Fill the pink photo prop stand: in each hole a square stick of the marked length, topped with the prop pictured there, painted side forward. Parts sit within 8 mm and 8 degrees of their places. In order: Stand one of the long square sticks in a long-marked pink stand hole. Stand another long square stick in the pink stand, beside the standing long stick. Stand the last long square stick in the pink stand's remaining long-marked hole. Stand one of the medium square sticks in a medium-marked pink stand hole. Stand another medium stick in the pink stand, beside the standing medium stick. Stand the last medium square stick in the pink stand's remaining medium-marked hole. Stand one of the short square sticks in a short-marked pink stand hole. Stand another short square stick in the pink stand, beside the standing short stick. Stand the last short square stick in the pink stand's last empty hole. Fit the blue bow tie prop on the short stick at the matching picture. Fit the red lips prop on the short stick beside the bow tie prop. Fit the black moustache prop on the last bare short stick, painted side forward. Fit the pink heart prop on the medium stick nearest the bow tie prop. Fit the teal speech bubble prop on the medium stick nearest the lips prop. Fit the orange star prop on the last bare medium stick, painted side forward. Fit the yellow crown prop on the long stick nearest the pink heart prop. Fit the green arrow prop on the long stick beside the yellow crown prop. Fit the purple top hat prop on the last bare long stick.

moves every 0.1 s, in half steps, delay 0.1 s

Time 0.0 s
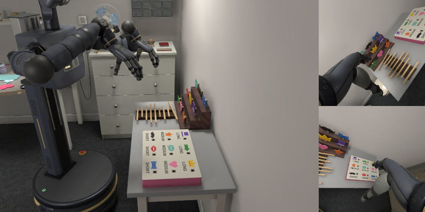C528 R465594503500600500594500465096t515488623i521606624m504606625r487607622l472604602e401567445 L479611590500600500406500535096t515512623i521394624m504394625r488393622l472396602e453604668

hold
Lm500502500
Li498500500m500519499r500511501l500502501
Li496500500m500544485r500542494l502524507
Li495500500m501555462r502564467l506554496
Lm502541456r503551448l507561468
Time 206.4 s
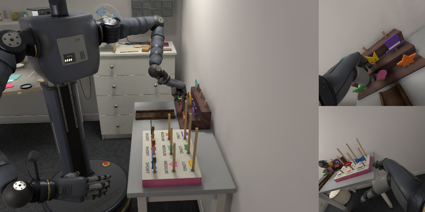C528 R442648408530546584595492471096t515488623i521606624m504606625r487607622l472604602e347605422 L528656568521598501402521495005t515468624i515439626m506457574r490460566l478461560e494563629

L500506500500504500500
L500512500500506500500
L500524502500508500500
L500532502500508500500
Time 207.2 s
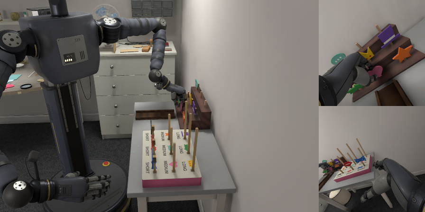C528 R442648408530546584595492471096t515488623i521606624m504606625r487607622l472604602e347605422 L528664568521598500402521501005t515468624i515439626m506457574r490460566l478461560e498565625

hold
Lt500496500i501506499
L500500500t500495500
Li501506500
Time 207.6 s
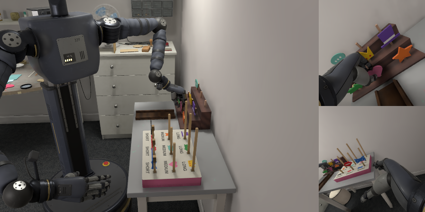C528 R442648408530546584595492471096t515488623i521606624m504606625r487607622l472604602e347605422 L528664568521598500402521501001t515465624i516442625m506457574r490460566l478461560e497565625

Lt500496500i500499500
Lt500496500i500499500
Lt500498499i500505498
Lt500495498i501511497m500500498r500500498l500500498
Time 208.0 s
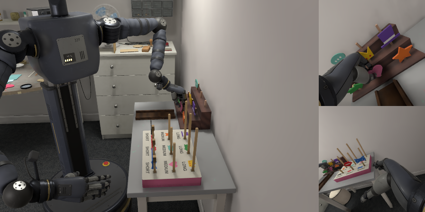C528 R442648408530546584595492471096t515488623i521606624m504606625r487607622l472604602e347605422 L528664568521598500402521501000t515462624i516441626m506457574r490460566l478461560e497565625

Lt501494497i502512496m500500497r500500497l501500497
Li502511497m500500497r500500497
Lm500500497r500500497l501499497
Lt500493498m500500497r500500497
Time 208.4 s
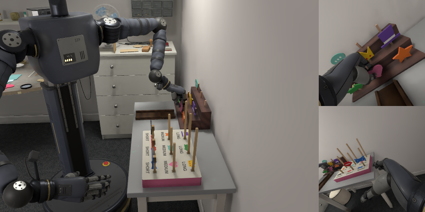C528 R442648408530546584595492471096t515488623i521606624m504606625r487607622l472604602e347605422 L528664568521598500402521501000t516462624i516443626m507457571r490460563l479461556e497565625

Lm500500497r500500497l501500498
Lm500500497r500500497l500500498
L498498500
L498488500m500500497r500499497l500500498
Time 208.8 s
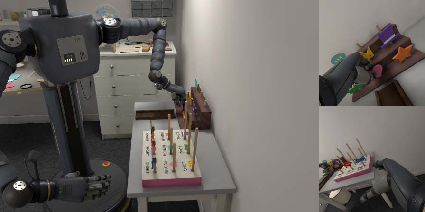C528 R442648408530546584595492471096t515488623i521606624m504606625r487607622l472604602e347605422 L528664568521598500402521501000t516462624i516443626m507457567r490460560l479460554e498565625

L500476500
L498462500m500500497l500499498
L498450498m500499498r499499499
L499446486
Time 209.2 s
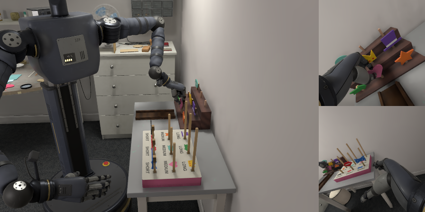C528 R442648408530546584595492471096t515488623i521606624m504606625r487607622l472604602e347605422 L528656568521598500402521501000t515461624i517446625m507456564r490459557l479460552e493562630

L499446470
L497448444498498500500t501493498m500499499r500499499l500499499
L496450424
L492452410
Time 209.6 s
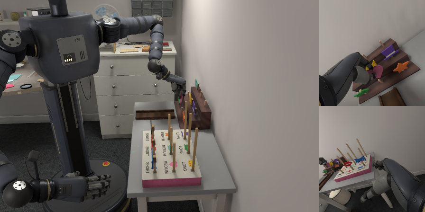C528 R442648409530546584595492471096t515488623i521606624m504606625r487607622l472604602e347605422 L527645557521598499402521500000t515461624i517446625m507455563r490458556l478459551e495563627

L492450406500498498500
L490450405
L486452405
L484454405500498500500
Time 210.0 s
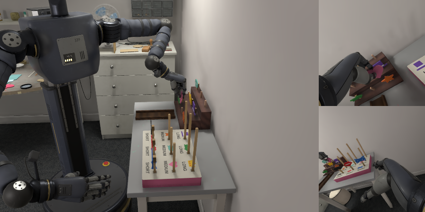C528 R442648408530546584595492471096t515488623i521606624m504606625r487607622l472604602e347605422 L525635538521598499402521499000t515461624i517446625m507455563r490458556l478458551e505565615

L480456403498496498500
L476460404
L474462404
L472464404500498500500
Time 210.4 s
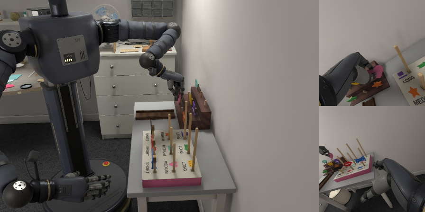C528 R442648408529546584595492471096t515488623i521606624m504606625r487607622l472604602e347605422 L520625515522597499403522497000t515461624i517446625m507455563r490458556l478458551e517567587

L468466404
L466468403500498498500e506490381
L468472400498498498500e498464380
L473478400498498498500e488444381
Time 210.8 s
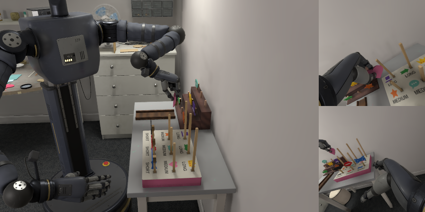C528 R442648408529546584595492471096t515488623i521606624m504606625r487607622l472604602e347605421 L513618493523597499403523495000t515461624i517446625m507455563r490458556l478458551e518564560

L477482398e476438388
L483492395500498500500t502493498i501507498r500499500e465438389
L489500395500498500500e455446393
L495504394498498498500e452466404
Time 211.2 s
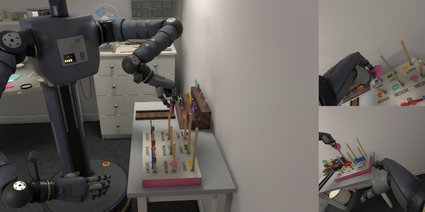C528 R442648408530546584595492471096t515488623i521606624m504606625r487607622l472604602e347605421 L509616470524597499403523493000t516461624i517446626m507455563r490457556l478458551e511551535

L499512396e453496416
L503516397498498498500e451516422
L506520401e450528428
L503526417e457540443
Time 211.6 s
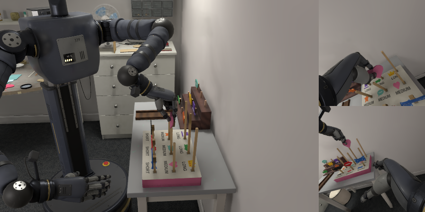C528 R442648408530546584595492471096t515488623i521606624m504606625r487607622l472604602e347605421 L509619447525597499403525491000t516461624i517446626m507455563r490457556l478458551e499553517

L501530440498500500500e466542459
L503530470
L503526492
L502516500
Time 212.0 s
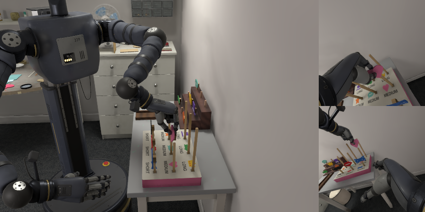C528 R442648408530546584595492471096t515488623i521606624m504606625r487607622l472604602e347605422 L509624438524597499403524491000t516461624i517446626m507455563r490457556l478458551e494559511

L500506500
hold
hold
hold
L500500502498500496500
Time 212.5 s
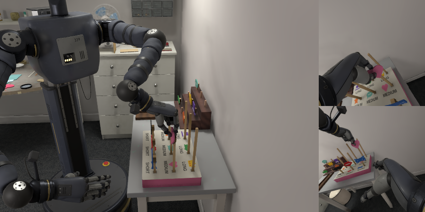C528 R442648408530546584595492471096t515488623i521606624m504606625r487607622l472604602e347605422 L509625438525597498403524491000t516461624i517446626m507455563r490457556l478458551e494560511

L500502502498502494500
L498506504495504492500
L498508504495504490500
L498512504497504492500
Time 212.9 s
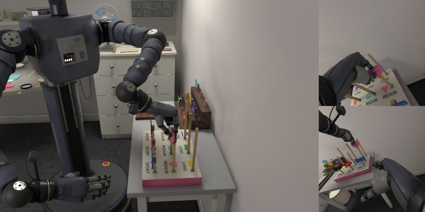C528 R442648408530546584595492471096t515488623i521606624m504606625r487607622l472604602e347605422 L509626439529596495405529492000t516461624i517446626m507455563r490457556l478458551e495561511

L500514502498502496500
L500516500
L500514500
hold
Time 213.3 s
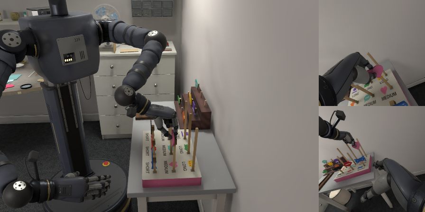C528 R442648408530546584595492471096t515488623i521606624m504606625r487607622l472604602e347605422 L510629439532595494405531493000t516461624i517446626m507455563r490457556l478458551e495562511

L500504500
hold
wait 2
L502508502
L504514502t502492497
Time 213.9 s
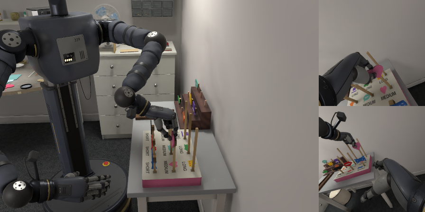C528 R442648408530546584595492471096t515488623i521606624m504606625r487607622l472604602e347605422 L510630439532595493405531493000t516461624i517446626m507455563r490457556l478458551e495563511

L506518501502500500500
L504518502502500498500
L500518500
L496516500
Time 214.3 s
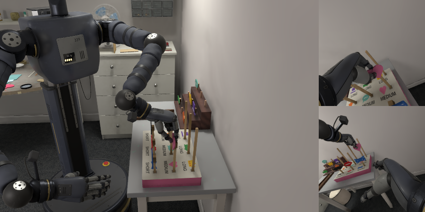C528 R442648408530546584595492471096t515488623i521606624m504606625r487607622l472604602e347605422 L510633439533594494406533493000t516460623i517445626m507455563r490457556l478458551e494565511

hold
L500514502
hold
hold
hold
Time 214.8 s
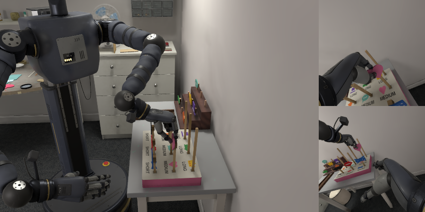C528 R442648409530546584595492471096t515488623i521606624m504606625r487607622l472604602e347605422 L510633439534594493406533493000t516460623i517445626m507455563r490457556l478458551e494565511

L500508500
L500502500t501495499i500506498
L502500500t500498499i500502499
Lt500501500i500499500
Lt500502500i500498500
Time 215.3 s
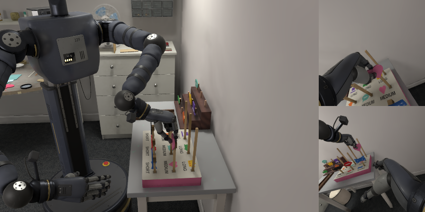C528 R442648408530546584595492471096t515488623i521606624m504606625r487607622l472604602e347605422 L510632439533594494406533493000t516461624i516445626m507455563r490457556l478458551e494565511

Lt500503500i500497500
Lt501504500i500496500
Li500496500
Lt500501500i499496500m500500502r500501502l500501501
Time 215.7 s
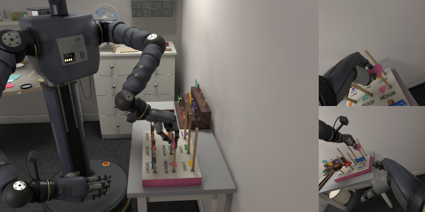C528 R442648408530546584595492471096t515488623i521606624m504606625r487607622l472604602e347605422 L510633439533594494406532493002t516465624i516441626m507455563r490457556l478458551e494565511

L500498502t499501501m500502504r500503503l500501503
L500488500502500504500t499501501m500501507r500503504l501503504e502488502
L500476500505500508500t499502501m500501504r500501506l501501505e504478504
L502458500507500513500i500501500r500500505e508470505
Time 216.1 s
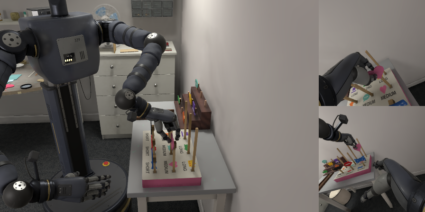C528 R442648408529546584595492471096t515488623i521606624m504606625r487607622l472604602e347605422 L510631439531595495405531494004t515466624i515438626m507456568r490460560l478461554e494564511

L504444502509500515500m500500502r500500504l500500502e509462509
L507448513507500513500l500500502
L509462531505500508500r500500502
L517474559m499500502l500500502
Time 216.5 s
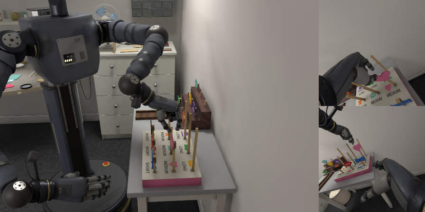C528 R442648408530546584595492471096t515488623i521606624m504606625r487607622l472604602e347605421 L511620442521598501402521495005t515467625i516439626m507456570r490460565l478461558e498556515

L523480582m499500502
L526478596m500500502e553472584
L527478602m500500502l501500501e548468588
L527480604m500500502
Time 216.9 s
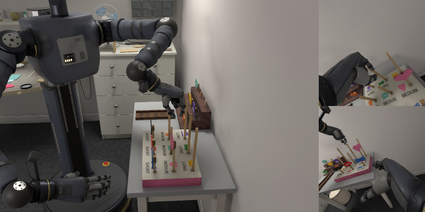C528 R442648408530546584595492471096t515488623i521606624m504606625r487607622l472604602e347605421 L516616459521598500402521495005t515467625i516439626m506456572r490460566l478461559e507552528

L529482604
L529486604
L529490606e523488602
L529496606e517494609
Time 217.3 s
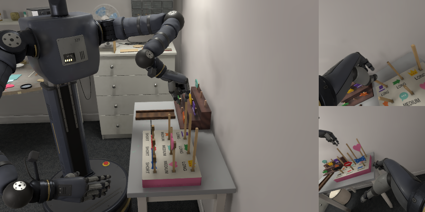C528 R442648408530546584595492471096t515488623i521606624m504606625r487607622l472604602e347605422 L523612485521598501402521495004t515467625i516439626m506456574r490460566l479461560e517547556

L527500604e509498610
L527504604
L529508604
L529510604
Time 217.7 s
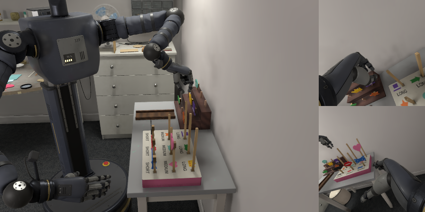C528 R442648408530546584595492471096t515488623i521606624m504606625r487607622l472604602e347605421 L529613508521598501402521495004t515467625i516439626m506456574r490460566l479461560e517548581

L527512604
L527512604e462526624
L529514604e450530621
L527516604e438544622
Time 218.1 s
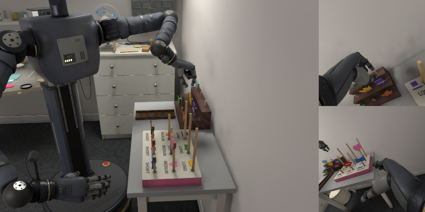C528 R442648408530546584595492471096t515488623i521606624m504606625r487607622l472604602e347605421 L534615529521598501402521495004t515467625i516439626m506456574r490460566l479461560e512553602

L527516604
L529516606
L529516606
L527518604
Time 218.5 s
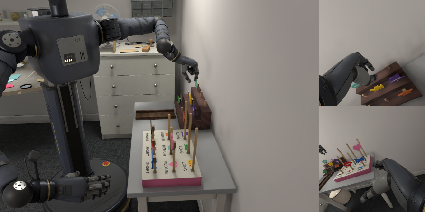C528 R442648408530546584595492471096t515488623i521606624m504606625r487607622l472604602e347605421 L541619555521598501402521495004t515467625i516439626m506456574r490460566l479461560e490565632

L527518604
L529518604
L529520604
L527520602e422514533
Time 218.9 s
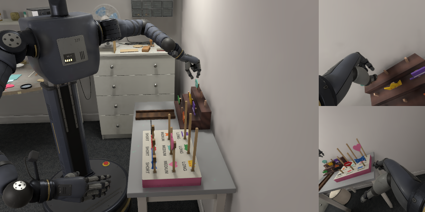C528 R442648408530546584595492471096t515488623i521606624m504606625r487607622l472604602e347605421 L547623575521598501402521495004t515467625i516439626m506456574r490460566l479461560e475569642

L526520598
L521526581
L515532559
L509532531
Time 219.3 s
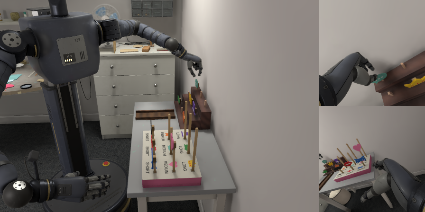C528 R442648409530546584595492471096t515488623i521606624m504606625r487607622l472604602e347605421 L552628594521598501402521495004t515467625i516439626m506456574r490460566l479461560e461571648

L503526512500500500500
L500514500
L500504498
hold
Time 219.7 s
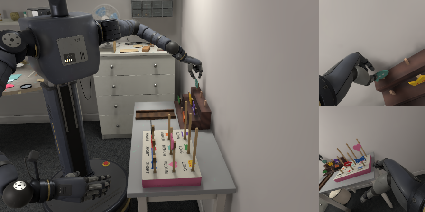C528 R442648408530546584595492471096t515488623i521606624m504606625r487607622l472604602e347605422 L552633597521598501402521495004t515467625i516439626m506456574r490460566l479461560e459571648

L500500500
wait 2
L500506500
L500514500500498500500
L500524500
L500530500e506514496
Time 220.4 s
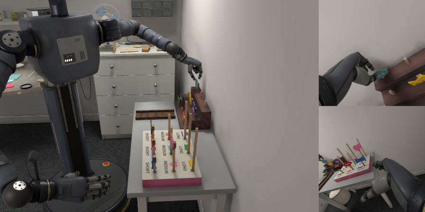C528 R442648408530546584595492471096t515488623i521606624m504606625r487607622l472604602e347605421 L552635597521598501402521494004t515467625i516439626m506456574r490460566l479461560e460572648

L500528500e504516496
L500518500
L500508500
hold
